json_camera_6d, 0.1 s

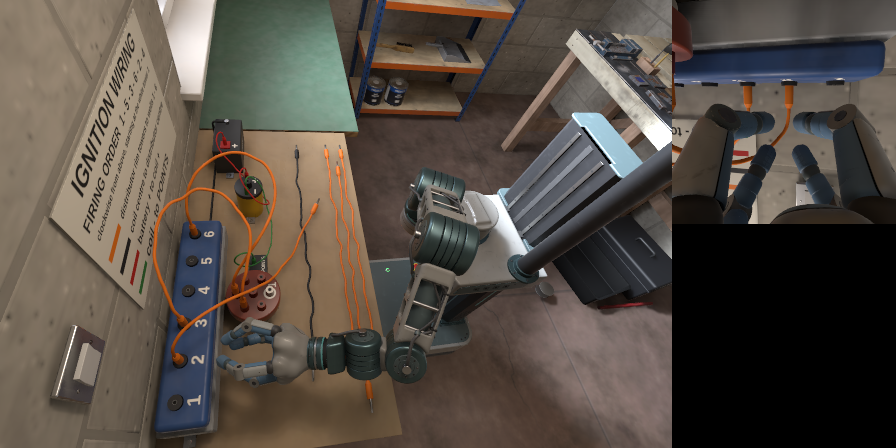R -206 254 665, -99 5 14, -13 20 -97, 34, tips 0 -27 158, 27 0 158, 0 26 157, -26 0 158. Base. Camera 1715, 14 -54 -83
{"arm": {"position": [-0.206, 0.254, 0.665], "rotation": [0.074, 0.979, 0.191, -0.127, 0.199, -0.972], "gripper": 0.034, "thumb": [0.000, -0.027, 0.158], "index": [0.027, 0.000, 0.158], "middle": [0.000, 0.026, 0.157], "ring": [-0.026, 0.000, 0.158]}, "base": [0.000, 0.000, 0.000]}

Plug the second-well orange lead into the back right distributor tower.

{"arm": {"position": [-0.146, 0.235, 0.675], "rotation": [0.143, 0.956, 0.255, -0.182, 0.279, -0.943], "gripper": 0.034, "thumb": [0.000, -0.027, 0.158], "index": [0.027, 0.000, 0.158], "middle": [0.000, 0.026, 0.157], "ring": [-0.027, 0.000, 0.157]}, "base": [0.000, 0.000, -0.001]}
